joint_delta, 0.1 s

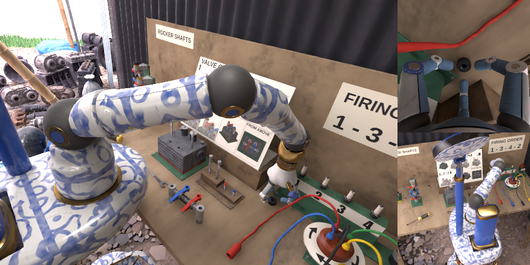R joints 53 66 34 75 -41 51 -115, 535 -305 25, 0 0 -100, -29 96 0, 43, tips 0 -30 133, 26 15 132, -26 15 133. Torso joints 587. Base. Camera -40 -470 609, 61 58 -54, 72 -69 7

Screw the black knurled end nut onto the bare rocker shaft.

R493522490491493484503499t500500499i500500500m500500500 B500500500
